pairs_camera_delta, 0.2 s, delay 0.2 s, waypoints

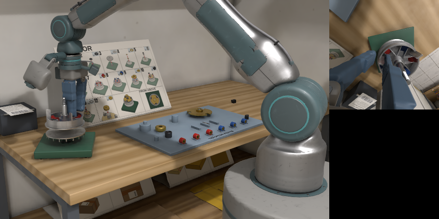R -278 6 1221, -2 96 28, -39 25 -89, 22. Base. Camera 460, 1 -96 -28

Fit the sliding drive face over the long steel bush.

position x=+2 y=-22 z=-7 rotation rx=+0.2 ry=+0.1 rz=-0.5
